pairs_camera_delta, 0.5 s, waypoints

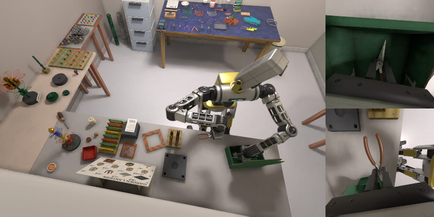R 329 179 1045, 2 50 87, -7 -86 50, 14. L 576 370 1174, 2 50 87, 12 -86 49, 17. Base. Camera 1232, -2 -50 -86

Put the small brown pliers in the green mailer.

R: position x=+0 y=+0 z=+0 grip=-14 | L: position x=+0 y=+2 z=+3 rotation rx=-0.3 ry=-0.1 rz=-0.5 grip=+15 | base forward=+0 left=+0 turn_left=+0.0
